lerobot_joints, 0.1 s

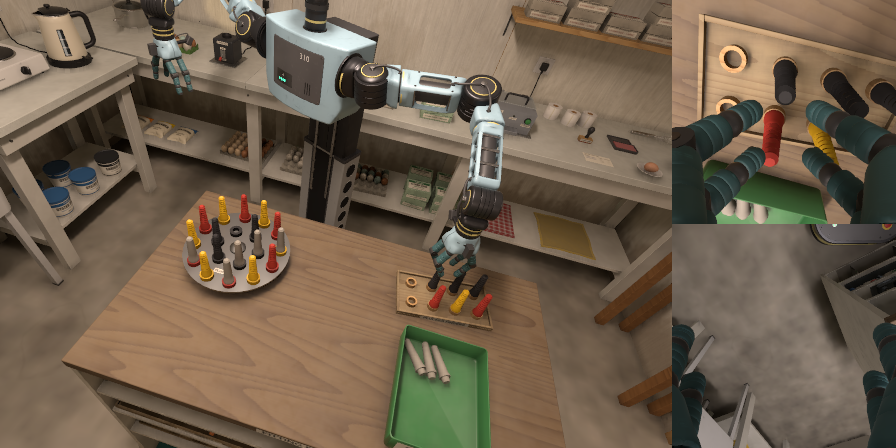R joints 28 120 -24 135 114 -77 -61, 310 -358 268, 0 0 -100, 0 100 0, 112, tips 19 -66 131, 19 66 131, -19 66 131, -19 -66 131. L joints 73 122 -96 95 -82 69 106, 193 645 129, 0 0 -100, -71 71 0, 27, tips 19 22 131, 19 -21 131, -19 -21 131, -19 21 131. Torso joints 793. Base. Camera 892 738 829, -60 -39 -70, -64 76 13
{"right_j1.pos": 27.6, "right_j2.pos": 119.9, "right_j3.pos": -23.5, "right_j4.pos": 134.5, "right_j5.pos": 114.2, "right_j6.pos": -77.0, "right_j7.pos": -61.5, "right_grip.pos": 100, "right_thumb_x.pos": 18.6, "right_thumb_y.pos": -65.8, "right_thumb_z.pos": 131.2, "right_index_x.pos": 18.6, "right_index_y.pos": 65.7, "right_index_z.pos": 131.2, "right_middle_x.pos": -18.6, "right_middle_y.pos": 65.7, "right_middle_z.pos": 131.2, "right_ring_x.pos": -18.6, "right_ring_y.pos": -65.7, "right_ring_z.pos": 131.2, "left_j1.pos": 72.9, "left_j2.pos": 121.9, "left_j3.pos": -95.5, "left_j4.pos": 95.2, "left_j5.pos": -82.3, "left_j6.pos": 69.0, "left_j7.pos": 106.4, "left_grip.pos": 24, "left_thumb_x.pos": 18.6, "left_thumb_y.pos": 21.6, "left_thumb_z.pos": 131.0, "left_index_x.pos": 18.6, "left_index_y.pos": -21.4, "left_index_z.pos": 130.7, "left_middle_x.pos": -18.6, "left_middle_y.pos": -21.1, "left_middle_z.pos": 130.9, "left_ring_x.pos": -18.6, "left_ring_y.pos": 21.1, "left_ring_z.pos": 130.9, "t1.pos": 792.5, "forward.pos": 0.0, "left.pos": 0.0, "turn_left.pos": 0.0}

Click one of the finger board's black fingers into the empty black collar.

{"right_j1.pos": 27.6, "right_j2.pos": 119.9, "right_j3.pos": -23.5, "right_j4.pos": 134.5, "right_j5.pos": 114.2, "right_j6.pos": -77.0, "right_j7.pos": -61.4, "right_grip.pos": 100, "right_thumb_x.pos": 18.6, "right_thumb_y.pos": -65.8, "right_thumb_z.pos": 131.2, "right_index_x.pos": 18.6, "right_index_y.pos": 65.7, "right_index_z.pos": 131.2, "right_middle_x.pos": -18.6, "right_middle_y.pos": 65.7, "right_middle_z.pos": 131.2, "right_ring_x.pos": -18.6, "right_ring_y.pos": -65.7, "right_ring_z.pos": 131.2, "left_j1.pos": 72.9, "left_j2.pos": 121.1, "left_j3.pos": -96.9, "left_j4.pos": 94.5, "left_j5.pos": -82.2, "left_j6.pos": 67.7, "left_j7.pos": 106.1, "left_grip.pos": 24, "left_thumb_x.pos": 19.0, "left_thumb_y.pos": 21.3, "left_thumb_z.pos": 131.4, "left_index_x.pos": 18.6, "left_index_y.pos": -21.5, "left_index_z.pos": 130.6, "left_middle_x.pos": -18.6, "left_middle_y.pos": -21.4, "left_middle_z.pos": 131.0, "left_ring_x.pos": -18.6, "left_ring_y.pos": 20.8, "left_ring_z.pos": 131.0, "t1.pos": 792.5, "forward.pos": 0.0, "left.pos": -0.2, "turn_left.pos": 0.0}
